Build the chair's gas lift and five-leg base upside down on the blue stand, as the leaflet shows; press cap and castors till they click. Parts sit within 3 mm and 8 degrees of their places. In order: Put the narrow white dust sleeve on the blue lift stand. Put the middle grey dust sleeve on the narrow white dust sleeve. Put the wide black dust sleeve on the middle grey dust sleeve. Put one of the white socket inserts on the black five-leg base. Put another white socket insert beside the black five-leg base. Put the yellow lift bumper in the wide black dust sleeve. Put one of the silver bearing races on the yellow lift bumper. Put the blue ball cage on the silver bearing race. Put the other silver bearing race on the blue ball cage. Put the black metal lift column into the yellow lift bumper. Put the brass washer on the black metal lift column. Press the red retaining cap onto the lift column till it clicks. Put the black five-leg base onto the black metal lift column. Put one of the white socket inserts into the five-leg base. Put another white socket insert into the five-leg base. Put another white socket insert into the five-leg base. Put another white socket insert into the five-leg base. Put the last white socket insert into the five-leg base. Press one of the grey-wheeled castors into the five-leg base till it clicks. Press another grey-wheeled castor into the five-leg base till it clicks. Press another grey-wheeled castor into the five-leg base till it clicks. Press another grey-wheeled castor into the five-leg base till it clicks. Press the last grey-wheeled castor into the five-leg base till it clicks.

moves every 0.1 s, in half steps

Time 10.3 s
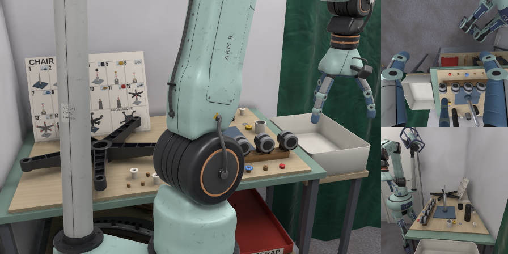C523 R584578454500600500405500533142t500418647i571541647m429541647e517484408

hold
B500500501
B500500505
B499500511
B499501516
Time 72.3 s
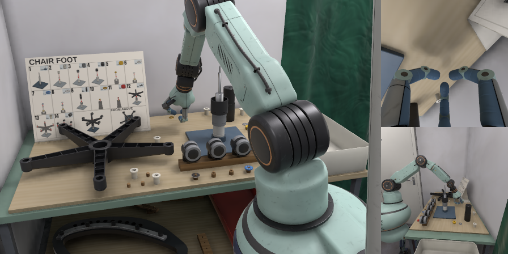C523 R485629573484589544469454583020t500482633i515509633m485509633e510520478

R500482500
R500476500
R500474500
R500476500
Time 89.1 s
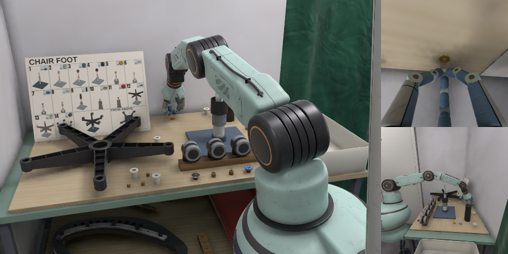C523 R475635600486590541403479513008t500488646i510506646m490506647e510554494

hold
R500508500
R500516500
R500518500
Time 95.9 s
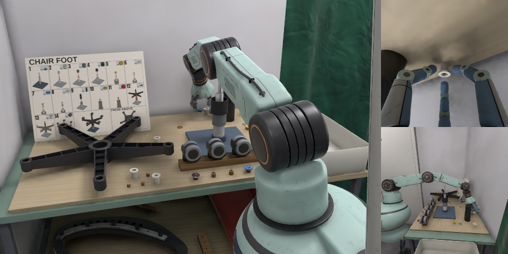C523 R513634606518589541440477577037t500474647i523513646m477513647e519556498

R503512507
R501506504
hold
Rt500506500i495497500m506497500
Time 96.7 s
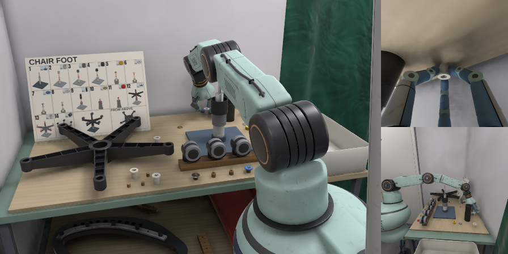C523 R513636607518589541440477577020t500481647i515509647m484509647e520558499

Rt500506498i494497497m508495497
Rt500507497i492495496m509495496
Rm507496496
Ri493494496
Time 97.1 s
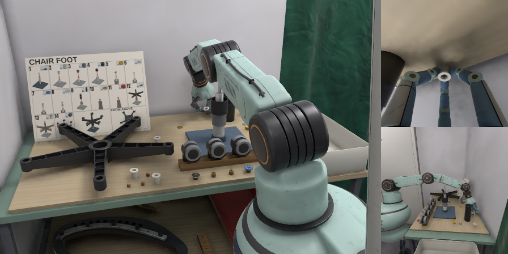C523 R513636607518589541440477577012t500483646i512509646m491505644e519558499

Rm502498499
Ri494493497m501499500
R500496500t500506497
R498482498i495492496
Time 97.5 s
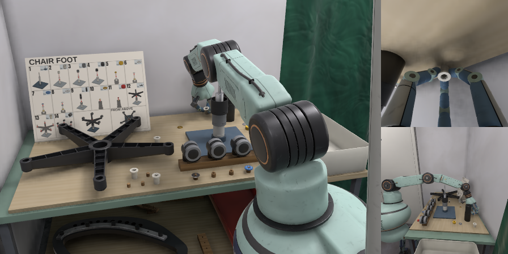C523 R513635607518589541440477577012t500483646i512509646m491505644e520558499

R494468491500502500500
R483472471500504500500
R472484452498506500500i496492497m502500499
R461488434498508500500
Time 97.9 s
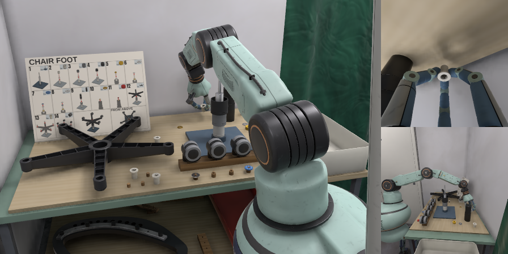C523 R509630599520589540443477579012t500483646i513509646m491505644e516547495

R455492425498510500500
R452492418498512500500
R450494416498512502500
R449496413498510502500
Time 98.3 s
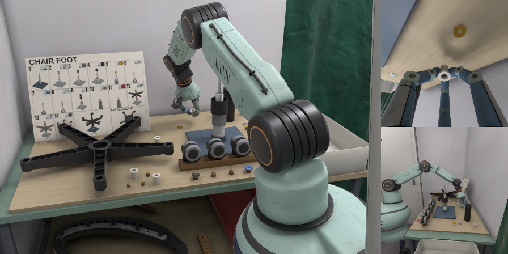C523 R498628581522590538449477583012t500483646i513508646m492506644e508532485

R449498413496510499500
R448498415496512499500i495491496m500499500
R450498416498512500500
R453498420498510502500
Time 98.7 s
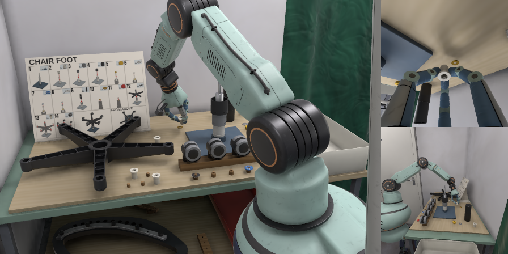C523 R487628562525590535456478587013t500483646i513508646m491506644e500523474

R458500429498510502500
R464504439498510500500
R470508450498506500500
R481516470498504500500
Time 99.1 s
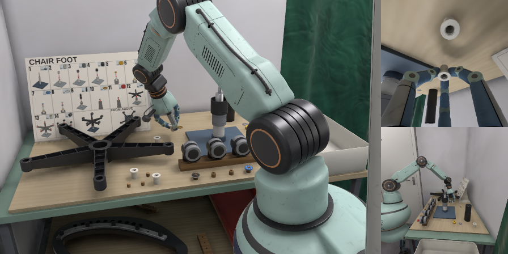C523 R480629549527590533461479590013t500483646i513508646m491506644e495519467

R492524486
R499518496
R500506500
hold
R500500500
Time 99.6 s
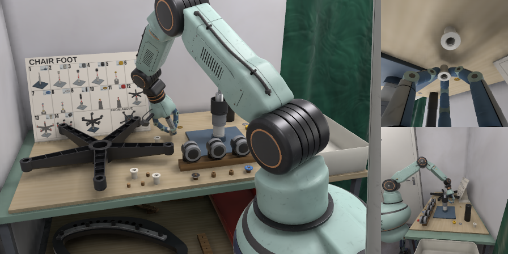C523 R479632548527591532462479590013t500483646i513508646m491506644e494520468

R500500500498500502500
R500500500490500508500i494493496m499500500
R500500498481500517500
R498500498476500520500
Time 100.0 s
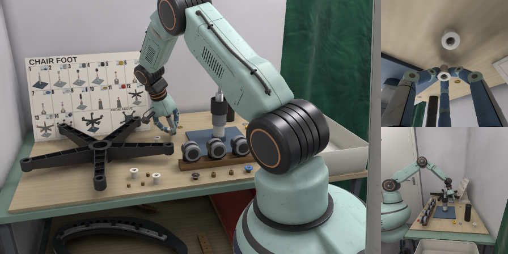C523 R479632547522594525463484592013t500483646i513508646m490506645e496520469

R498500498476500520500
R498500500485500514500
Rm504497498
hold
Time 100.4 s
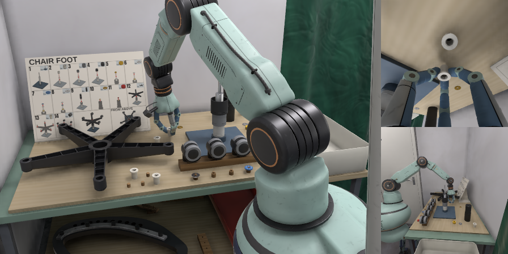C523 R478632547512598515465491593013t500483646i513508646m490506645e499521472

Rm502499499
hold
R502508500495500503500
R504516503491500506500
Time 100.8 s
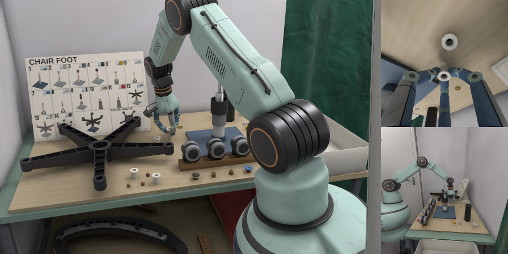C523 R479633547512598513465492593012t500483646i513508646m491505644e499521473

R504518503
R500516500t500505499i496494498
Rt500502499i499498499m501500500
Rt500499500i501501500m499501500
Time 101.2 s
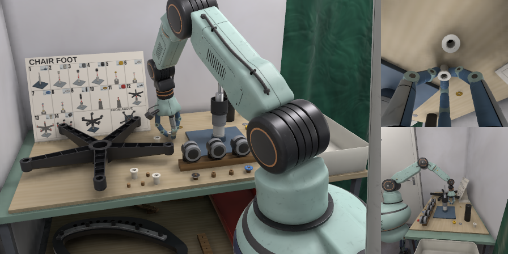C523 R479636547510599510465494593013t500483647i514508646m491505644e500523475

Rt500497500i503502500m497502500
Rt500495500i504502500m495503500
Rt500491500i508504500m489506501
Rt500494500m489506502
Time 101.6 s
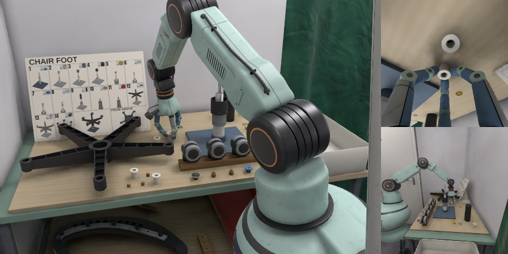C523 R479636547510599511465493593023t500477646i518511646m487508644e500523475

hold
hold
Rm497501501
hold
hold
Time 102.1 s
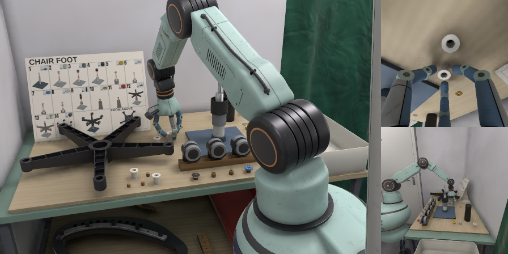C523 R479636547510599511465493593036t500474647i522513646m478513646e500523475

R497482493
R496466491500502502500i501500500m501500500
R512464500500504502500t500504499i496497499m505497498
R536472515498508502500t500501500i499499500m501499500
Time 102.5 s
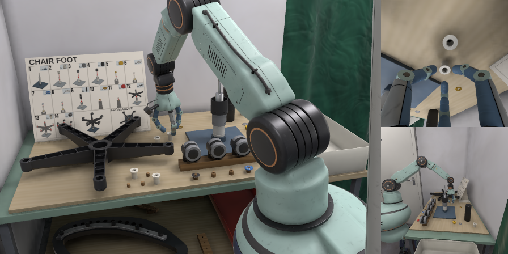C523 R479630546509599511466493594035t500475646i522513646m478512646e501520473

R558482529497512504500t500503499i497498499m503498499
R572488537497514506500t500499501i500500501m499501501
R584496542497516506500
R589502545497518504500
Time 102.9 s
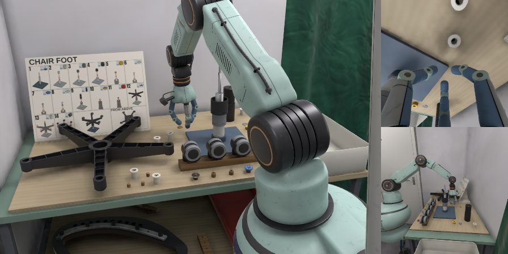C523 R494627554506600507476494597032t500476647i521512646m480512646e509519477

R593504545497518504500
R594504541497518504500
R597500536497518504500
R597496528495518503500
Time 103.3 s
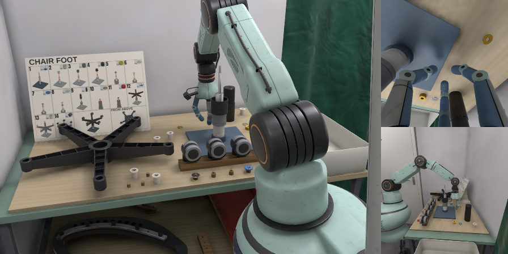C523 R515628563504600504491496599033t500475647i521512647m479512647e521523485

R598492518497518504500
R600490510497518504500
R595488505498516502500
R587488503498514502500
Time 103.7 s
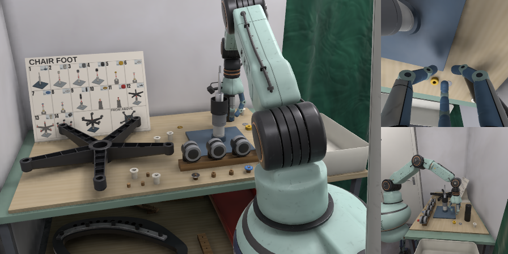C523 R537626566502600501504499600033t500475647i521512647m479512647e533523488

R575492501498512502500
R561498501498510502500
R540510501500508502500
R522520500500504500500
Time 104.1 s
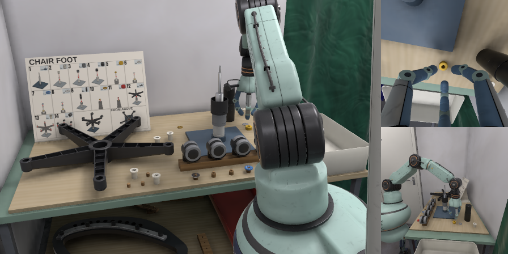C523 R550625567500600500512500599033t500475647i521512647m479512647e541524489

R508516499
hold
hold
hold
R500500500
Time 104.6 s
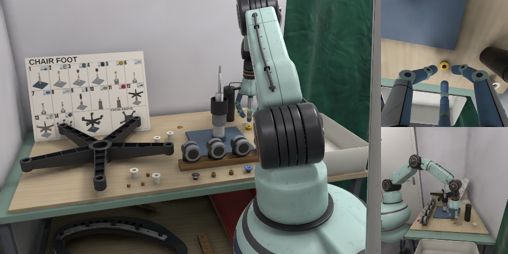C523 R551627567500600500512500599033t500475647i521512647m479512647e541525490

R500506500
R500518500
R500526500
R500530500
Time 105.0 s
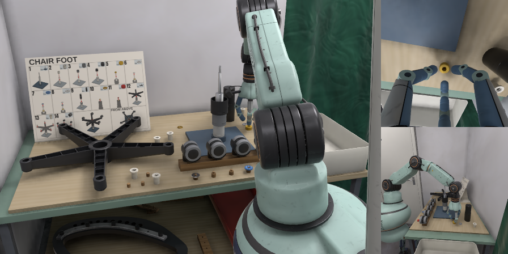C523 R551631567500600500512500599033t500475647i521512647m479512647e541527491

R500530500
R500528498
R500520500
R500514500
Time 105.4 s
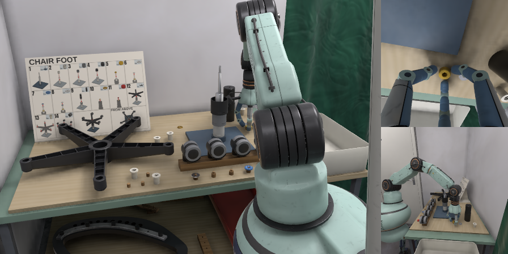C523 R551637566500600500512500599033t500475647i521512647m479512647e541529492

R500510500
hold
hold
Rt500506500i495497500m504497500
hold
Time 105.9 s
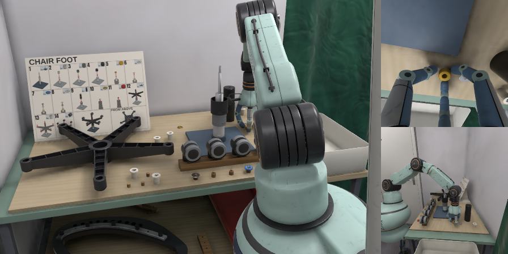C523 R551638566500600500512500599031t500476647i520512647m480512647e541530492

Rt500506500m504497500
Rt500506500i495497500m505498500
Rt500506500i495497500m505498500
Rt500503498i496498498m504498498
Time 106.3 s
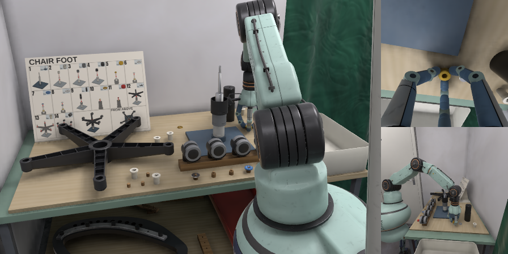C523 R551638566500600500512500599021t500482648i516509648m483510647e541530492

Rt500506496i492495495m507495495
Rt500509495i488493493m511492493
Rm511493494
Rm510494495
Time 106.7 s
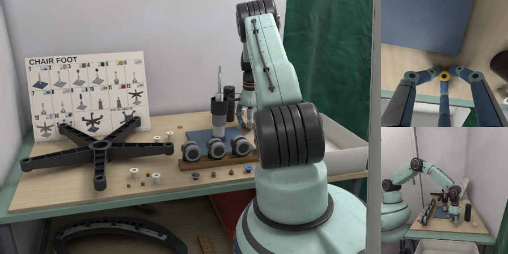C523 R552638566500600500512500599020t500483647i515509646m484509646e541530492

hold
hold
R498480500
R496456497
R490438490
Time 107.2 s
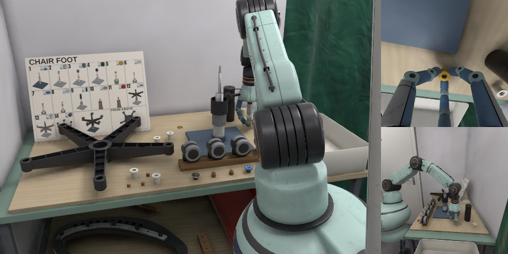C523 R551631566500600500512500599020t500483647i515509646m484509646e541527491

R481426482
R474416475498502500500
R468408472
R467408470
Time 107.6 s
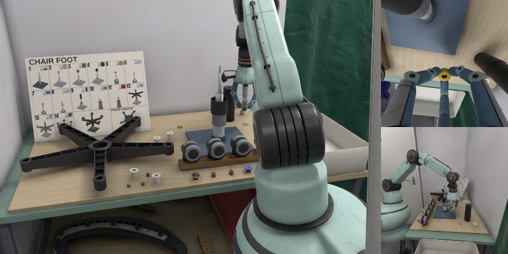C523 R545613560500600500513500599020t500483647i515509646m484509646e537515483

R467406470
R467406468
R468408466498500502500
R466410465
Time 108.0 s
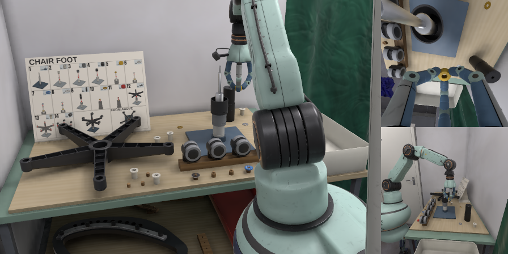C523 R538592553500600499513501599020t500483647i515509646m484509646e534504472

R466410465
R466412463
R466414463
R463422467500500500500
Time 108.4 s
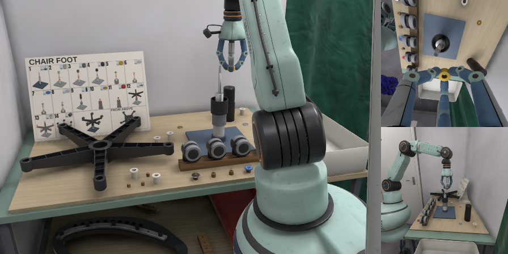C523 R530572545500600500513501599020t500483647i515509646m484509646e531496461

R463432469
R464444473
R469460478
R477486484
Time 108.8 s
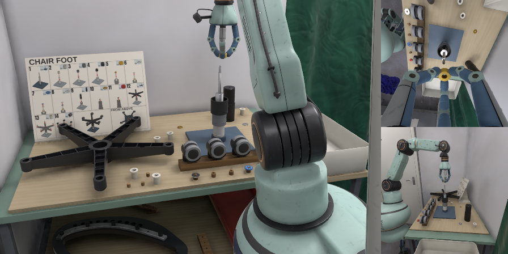C523 R522561540500600500513500599020t500483647i515509646m484509646e528492453

R483506491
hold
R498502500
hold
hold
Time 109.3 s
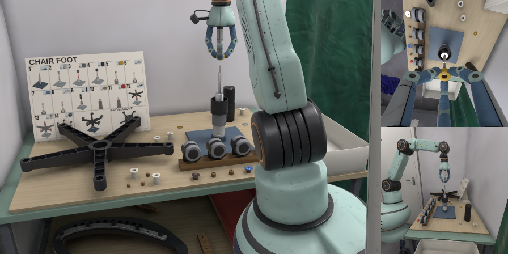C523 R521563539500600499513501599020t500483647i515509646m484509646e527492452

R500512500i490492494
R498522500
R498522500
R500518500
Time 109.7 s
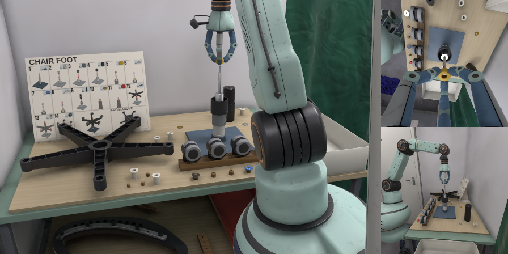C523 R521567539500600499513501599020t500482647i515509646m484509646e527492453

R500516500
R500516498
R500516500
R500514500502500500500
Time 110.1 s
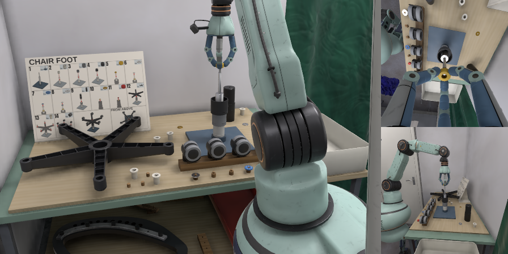C523 R521570538500600499513501599020t500482647i515509646m484509646e527492453

R500514500
R500514500
R500514500
R500514500
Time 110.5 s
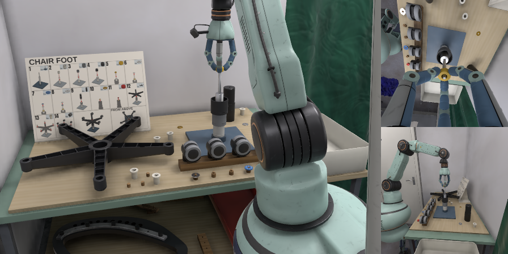C523 R521573538500600500513500599020t500482647i515509646m484509646e526493453

R500516500
R500522500
R500530500
R500538500
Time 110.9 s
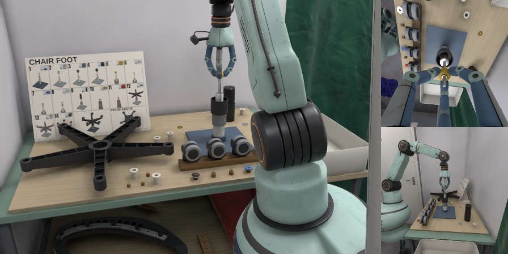C523 R521579538500600500513500599020t500482647i515509646m484509646e526493454

R500544500
R500544500
R500540500
R500532500
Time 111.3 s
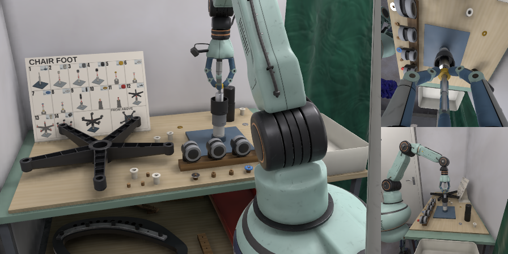C523 R521588538500600500513500599020t500482647i515509646m484509646e526495456

R500524500
R500514500
R500508500
hold
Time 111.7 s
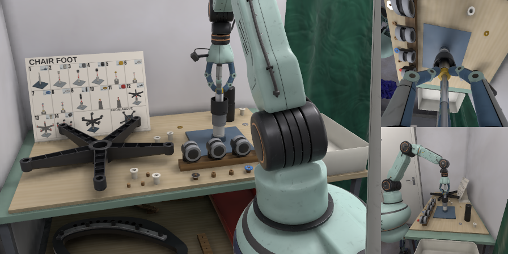C523 R521591538500600500513500599020t500482647i515509646m484509646e525495457

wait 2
Rt500506497i493495496m507496497
Rt500490503i508504503m492505504
Rt500467507i529517506m468518506
Rt500446503i543525505m454527504
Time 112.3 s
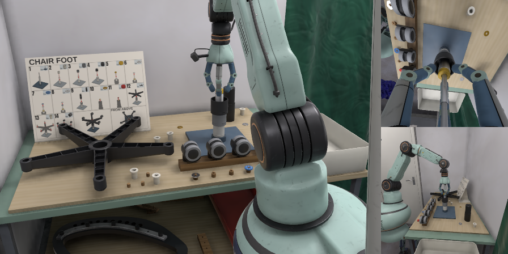C523 R521591538500600500513500599056t500463652i530517651m468518652e525495457

Rt500451498i540524500m461523499
Rt500469495i532519495m470518494
Rt500484495i519511494
Rt500492497
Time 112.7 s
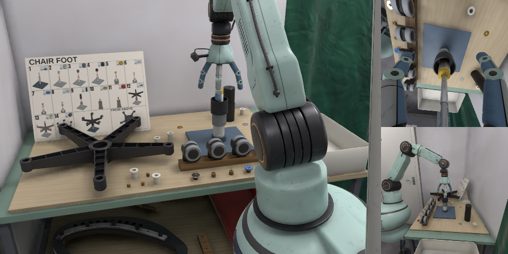C523 R521591538500600500513500599142t500421648i568539648m431540648e525495457

Rt500494498m496502498
hold
Rt500499500
R500494500t500502500
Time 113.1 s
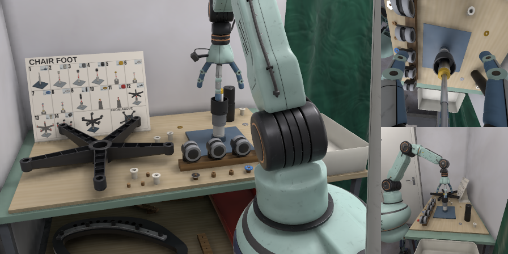C523 R521591538500600500513500599142t500417647i571541647m429541647e525495457

R502482500500498500500t500502500
R507480507500496500500t500513500i490494500m510494500
R513488517498494502500m511494500
R520498526498492502500t500511500i491495500m510494500
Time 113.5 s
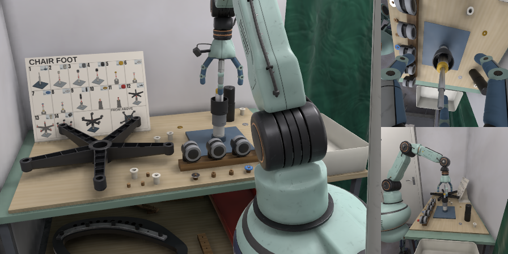C523 R523588541499600499509501600126t500429647i562535647m439535647e526496458

R527506533498490500500t500507499i491495499m509495499
R527512540500486500500t500506500i491495500m510494500
R526520545500484500500t500505500i491495500m510494500
R526526547498484498500t500506500i490494500m511494500
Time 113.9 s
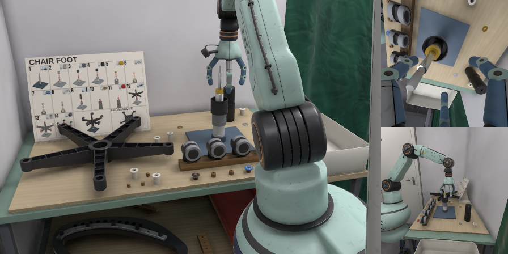C523 R529591550499600498499502600106t500436647i552530647m449529647e529501467

R524536549498482498500t500507500i490495500m510494500
R522542547500482500500t500508500i490495500m510494500
R523546543502484500500t500508500i490494499m510494497
R525548539502484498500t500508500i490494495m510494493
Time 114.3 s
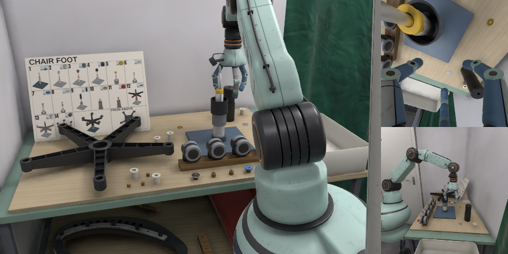C523 R534601560500600497486503599081t500446647i540523646m462522645e532510477

R528548538502482498500t500508500i490494491m510494489
R530550536502482500500t500509500i489493487m511494489
R530550534502482500500t500512494i490494490m510494492
R530550534502482500500t500512491i490494494m509495496
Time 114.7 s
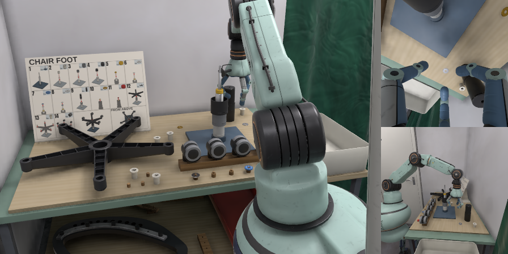C523 R540611568501600498472502596052t500458644i527515634m475515633e535519485

R529548532502482500500t500512488i497498498m502499499
R527548529502484500500t500512491i495497500m503498500
R525544529502486500500t500509494m502499500
R524538527502486500500t500507498i497499500
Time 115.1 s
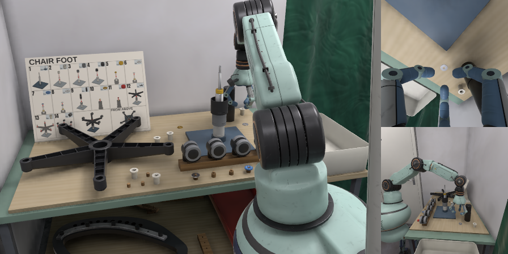C523 R546622574500600499460501592036t500472633i522512633m478512633e539529492

R522534522502488500500t500505499
R517532517502490500500t500495502i497498498m504498498
R512530514500492500500t500495501i500500499m501500500
R508526510500496500500t500502500
